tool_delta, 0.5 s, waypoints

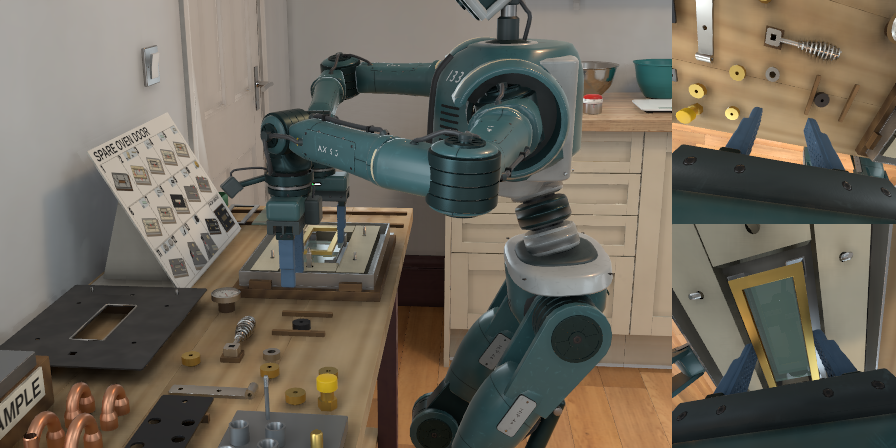R -43 491 1614, -1 100 0, -99 -1 15, 70. L -75 430 1233, 0 100 0, 15 0 99, 53. Base. Camera 558, -1 28 96, 100 2 0

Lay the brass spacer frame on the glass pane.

R500500508500500500492 L500500500 B500500500
